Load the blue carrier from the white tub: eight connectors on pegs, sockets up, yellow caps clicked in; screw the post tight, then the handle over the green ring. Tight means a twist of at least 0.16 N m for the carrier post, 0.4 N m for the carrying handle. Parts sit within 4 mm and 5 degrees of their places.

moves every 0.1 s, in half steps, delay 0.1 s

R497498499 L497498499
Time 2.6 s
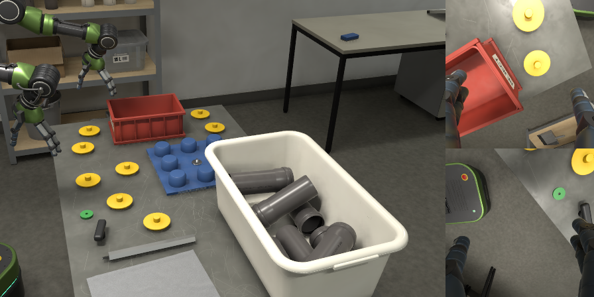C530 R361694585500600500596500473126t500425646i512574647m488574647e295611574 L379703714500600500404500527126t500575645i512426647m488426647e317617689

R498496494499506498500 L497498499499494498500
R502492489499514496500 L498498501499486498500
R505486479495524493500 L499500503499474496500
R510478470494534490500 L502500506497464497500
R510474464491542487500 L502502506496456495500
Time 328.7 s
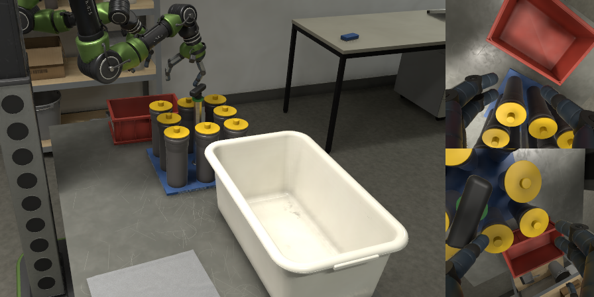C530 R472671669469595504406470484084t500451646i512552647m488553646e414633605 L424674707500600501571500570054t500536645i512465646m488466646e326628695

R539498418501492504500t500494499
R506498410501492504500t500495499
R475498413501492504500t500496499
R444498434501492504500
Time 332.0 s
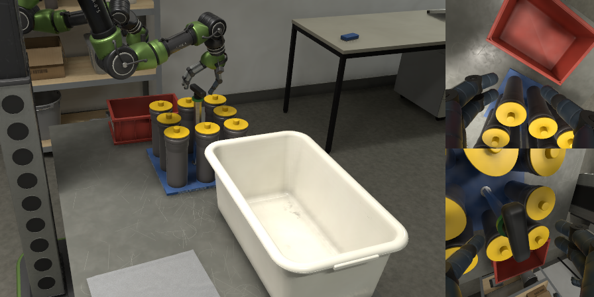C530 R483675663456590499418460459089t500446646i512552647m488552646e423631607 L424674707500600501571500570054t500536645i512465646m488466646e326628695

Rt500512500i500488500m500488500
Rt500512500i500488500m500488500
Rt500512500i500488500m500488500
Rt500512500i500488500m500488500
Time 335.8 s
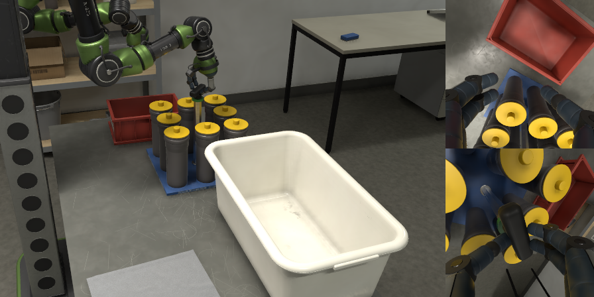C530 R483675662480590540427460555020t500481644i512518646m488519645e413634600 L424674707500600501571500570054t500536645i512465646m488466646e326628695

R493500498498566501500
R495500498498544501500
hold
hold
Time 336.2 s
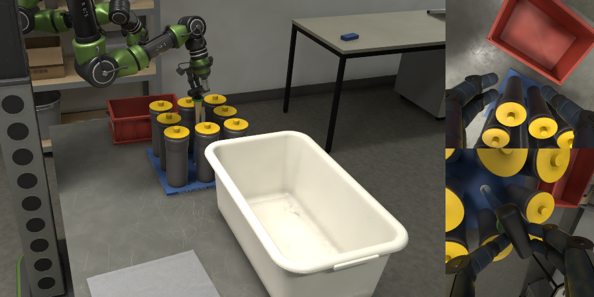C530 R482675662494590544448460575021t500480644i512517646m488519646e410634599 L424674707500600501571500570054t500536645i512465646m488466646e326628695

hold
hold
R496500501499514503500
R496500500499524503500
R496500500499532503500
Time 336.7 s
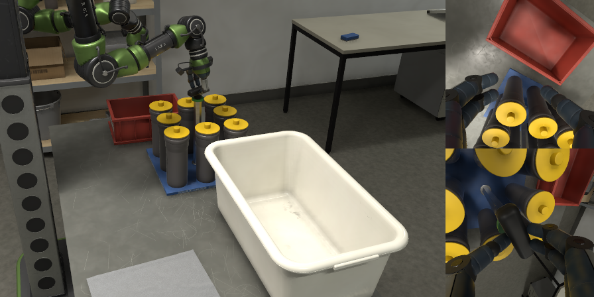C530 R482675662494590544449460576021t500481644i512517646m488519646e410634599 L424674707500600501571500570054t500536645i512465646m488466646e326628695

R496500500498534501500
R496500500498528501500
hold
hold
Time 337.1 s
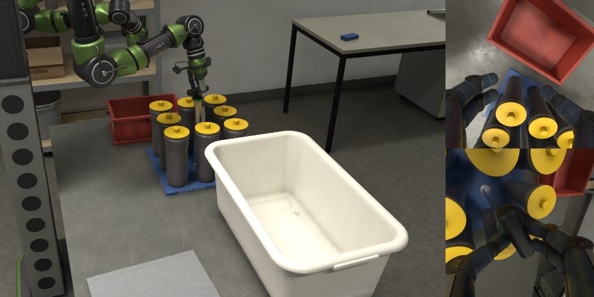C530 R482675662501590544460460583021t500480644i512517646m488520646e409634598 L424674707500600501571500570054t500536645i512465646m488466646e326628695

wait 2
R498498501t500518493i500487495m500484495
Rt500506498i500496499m500494499
R498496501t500499500i500501500m500501500
R498492501499506503500t500498500i500502500m500502500
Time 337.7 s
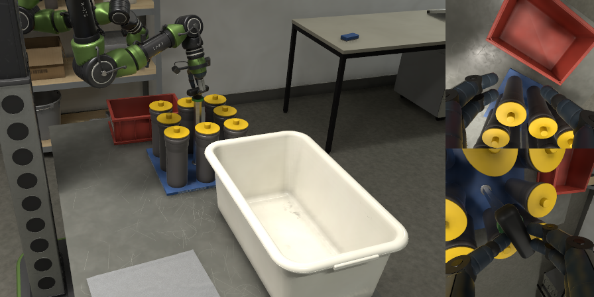C530 R482675662502590544462460583022t500480645i512518646m488521646e409634598 L424674707500600501571500570054t500536645i512465646m488466646e326628695

R498478501t500497500i500503500m500504500
R496460500t500497500i500504500m500505500
R488440492t500488500i500514500m500512500
R476434481t500477499i500522500m500519500
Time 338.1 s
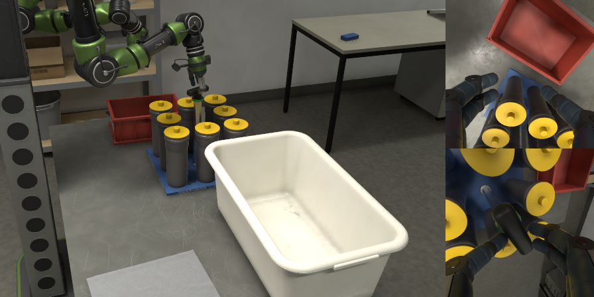C530 R482672662502590544464460584029t500476645i512520646m488524646e410634599 L424674707500600501571500570054t500536645i512465646m488466646e326628695

R459446465t500476500i500525500m500522500
R439468448t500484500i500518500m500516500
R429486437
R422494431
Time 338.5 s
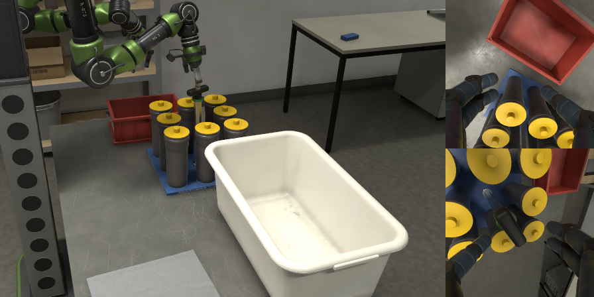C530 R477664658502590544464460584074t500453645i512544647m488545647e407635596 L424674707500600501571500570054t500536645i512465646m488466646e326628695

R420498432
R423498433
R430500441
R442500449
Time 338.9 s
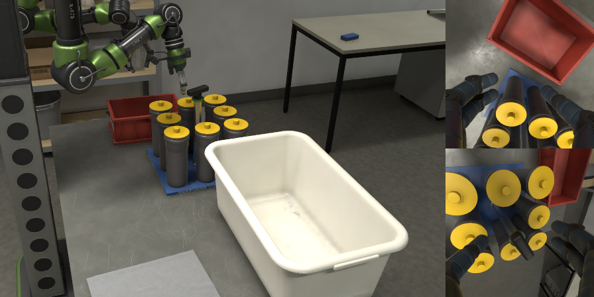C530 R465663648502590544464460584079t500451645i512547646m488547647e395635586 L424674707500600501571500570054t500536645i512465646m488466646e326628695

R462500468
hold
hold
hold
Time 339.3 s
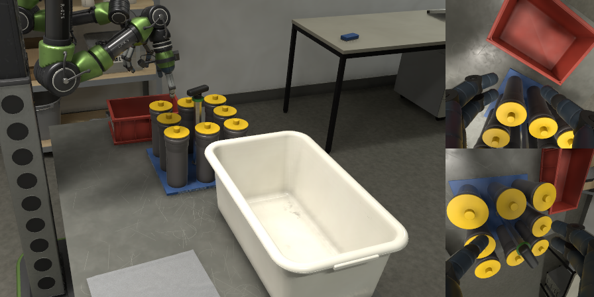C530 R457663641502590544464460584079t500451645i512548646m488547647e387633580 L424674706500600501571500570054t500536645i512465646m488466646e326628695

hold
hold
hold
hold
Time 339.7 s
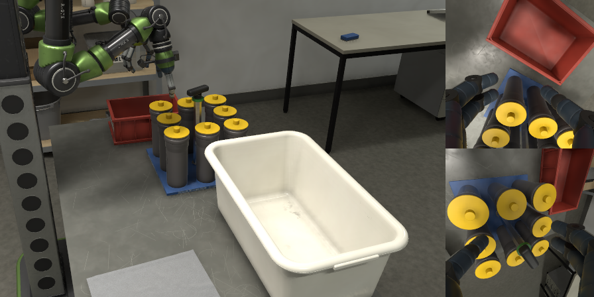C530 R458663641502590544464460584079t500451645i512548646m488547647e387633580 L424674707500600501571500570054t500536645i512465646m488466646e326628695

R499500498
hold
hold
hold
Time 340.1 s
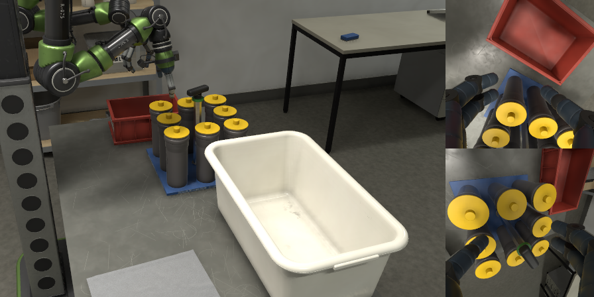C530 R458663641502590544464460584079t500451645i512548646m488547647e387633580 L424674707500600501571500570054t500536645i512465646m488466646e326628695

hold
hold
hold
hold
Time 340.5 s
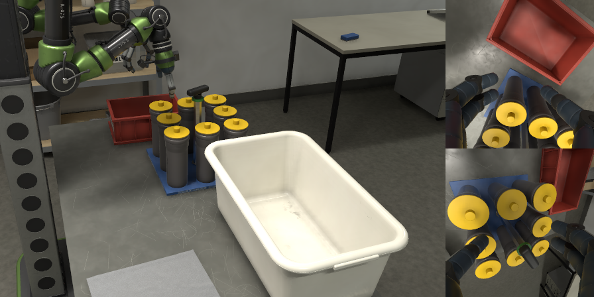C530 R458663641502590544464460584079t500451645i512548646m488547647e387633580 L424674707500600501571500570054t500536645i512465646m488466646e326628695

done
